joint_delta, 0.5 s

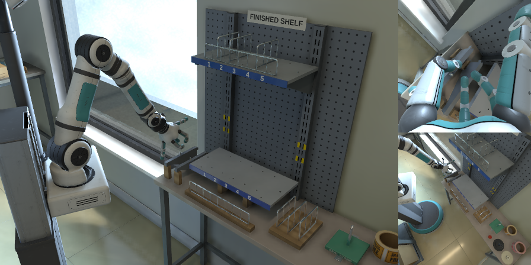R joints -28 20 131 14 -13 80, 559 251 156, 62 27 -74, 39 -92 0, 28, tips 0 -22 147, 111 -36 131, 13 18 147, -13 17 147, -111 -36 131. Torso joints 688. Base. Camera 54 -1169 988, 35 82 -46, 92 -39 0

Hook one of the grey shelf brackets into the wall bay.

R516604436406508579500t500501500i502499497m500500500r500499500l498499497
